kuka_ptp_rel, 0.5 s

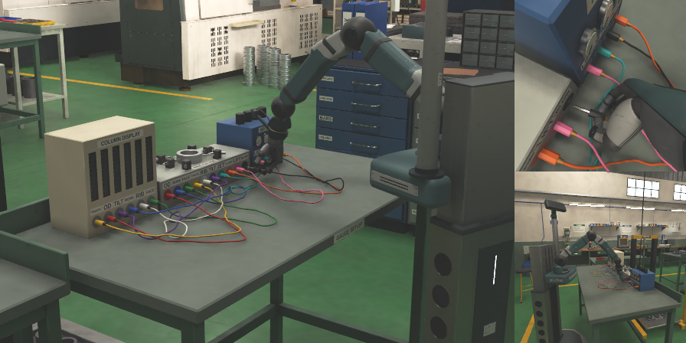R joints -20 46 93 27 104, 619 240 28, 10 66 -74, 23 -74 -63, 1, tips 18 35 106, 20 56 108, 6 46 61. Torso joints 665. Base. Camera -1464 1603 767, 80 -52 -28, -55 -84 0

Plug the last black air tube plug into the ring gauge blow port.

PTP_REL {A1 0.07, A2 0.24, A3 -0.52, A4 0.74, A5 1.79}
GRIP(0.0)
